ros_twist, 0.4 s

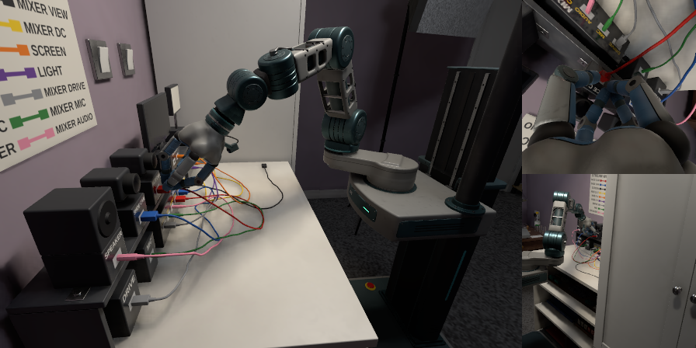R 695 167 176, 66 5 -75, 0 100 6, 27, tips 0 -33 157, 9 0 156, 0 14 159, -8 0 156. Base. Camera 553 721 430, -10 -91 -40, -99 10 1

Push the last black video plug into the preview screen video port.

twist: {linear: {x: -0.128, y: -0.103, z: 0.031}, angular: {x: 0.00, y: 0.00, z: -0.37}}
gripper: {position: 0.013}
thumb: {thumb_x: 0.000, thumb_y: 0.000, thumb_z: 0.000}
index: {index_x: 0.000, index_y: 0.000, index_z: 0.000}
middle: {middle_x: 0.000, middle_y: 0.000, middle_z: 0.000}
ring: {ring_x: 0.000, ring_y: 0.000, ring_z: 0.000}
cmd_vel: {linear: {x: 0.000, y: 0.000}, angular: {z: 0.000}}
